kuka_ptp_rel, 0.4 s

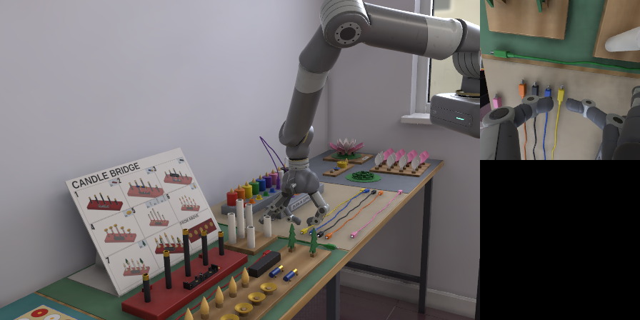R joints -10 72 -40 107 -91 -48 148, 481 -191 30, -7 4 -100, 81 -59 -8, 19, tips 0 -23 158, 30 125 157, 0 20 160, -30 123 159. Torso joints 915. Base. Camera 798 1182 570, -9 -97 -23, -99 10 -4

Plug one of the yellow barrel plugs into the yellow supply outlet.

PTP_REL {A1 0.32, A2 0.24, A3 0.29, A4 -0.18, A5 0.42, A6 0.18, A7 -0.55}
GRIP(19.5)
